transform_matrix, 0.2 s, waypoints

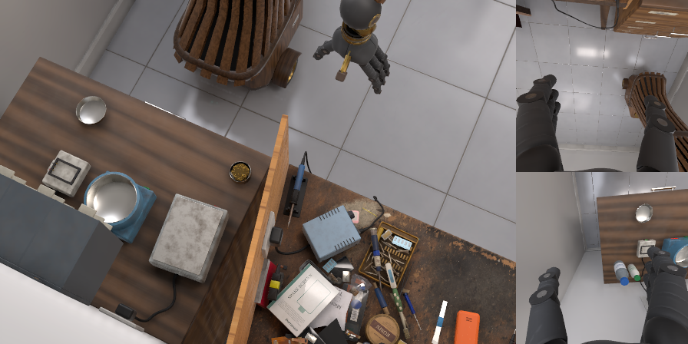R 699 -237 1114, 0 0 -100, 0 100 0, 126, tips 0 -75 145, 23 74 147, 0 74 147, -23 74 147. L 361 525 986, 0 0 -100, 0 -100 0, 126, tips 0 76 145, 23 -74 147, 0 -74 147, -23 -74 147. Camera 1041 697 2329, -27 -18 -95, -43 90 -5
right matrix: -1.000 0.000 0.000 0.699 0.000 1.000 0.000 -0.237 0.000 0.000 -1.000 1.114; gripper: 0.126; thumb: 0.000 -0.075 0.145; index: 0.023 0.074 0.147; middle: 0.000 0.074 0.147; ring: -0.023 0.074 0.147
left matrix: 1.000 -0.001 -0.001 0.361 -0.001 -1.000 0.000 0.525 -0.001 0.000 -1.000 0.986; gripper: 0.126; thumb: 0.000 0.076 0.145; index: 0.023 -0.074 0.147; middle: 0.000 -0.074 0.147; ring: -0.023 -0.074 0.147

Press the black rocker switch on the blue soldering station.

right matrix: -1.000 0.000 0.000 0.699 0.000 1.000 -0.001 -0.237 0.000 -0.001 -1.000 1.114
left gripper: 0.000; thumb: 0.000 -0.036 0.132; index: 0.023 -0.015 0.157; middle: 0.000 -0.015 0.157; ring: -0.023 -0.015 0.157
